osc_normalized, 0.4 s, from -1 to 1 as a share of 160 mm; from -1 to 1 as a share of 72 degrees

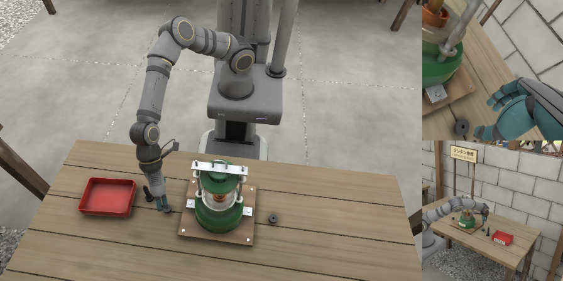R 571 -169 94, 0 0 -100, 94 33 0, 36, tips 12 15 105, 18 64 106, 3 64 106. Base. Camera 907 44 868, -59 -11 -80, -15 99 -2

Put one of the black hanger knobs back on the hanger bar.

[0.000, -0.005, -0.189, 0.000, 0.000, 0.000, 0.11, 0.000, 0.000, 0.000, 0.000, 0.000, 0.000, 0.000, 0.000, 0.000, 0.000, 0.000, 0.000]
